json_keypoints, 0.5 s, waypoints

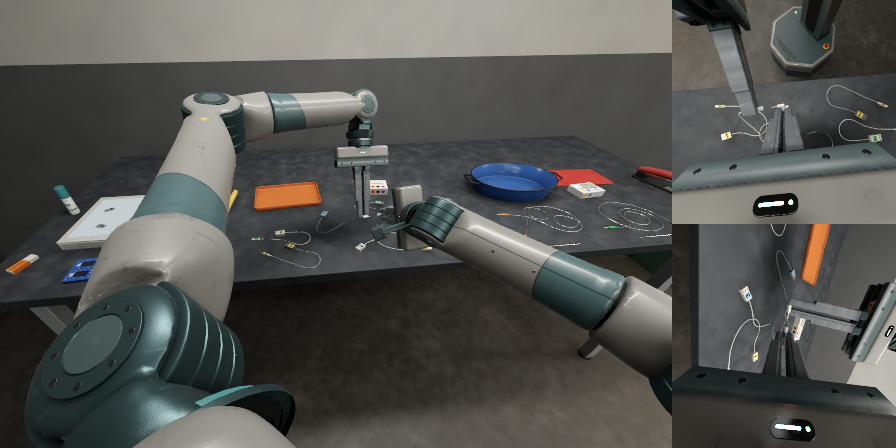R 596 435 964, 42 73 -53, 24 48 85, 7. L 560 485 958, -25 -36 -90, -86 51 3, 5. Camera 112 70 1390, 52 60 -61, 76 -65 0
{"right": {"points": [545.7, 346.9, 1027.5, 593.3, 428.6, 952.4, 599.7, 441.4, 975.2]}, "left": {"points": [589.9, 528.2, 1066.3, 549.5, 491.4, 958.8, 571.0, 478.6, 958.0]}}

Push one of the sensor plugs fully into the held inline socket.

{"right": {"points": [545.9, 346.8, 1027.4, 594.3, 430.0, 955.0, 599.1, 439.7, 972.4]}, "left": {"points": [590.5, 528.6, 1065.8, 552.3, 490.6, 958.2, 569.5, 480.4, 957.5]}}
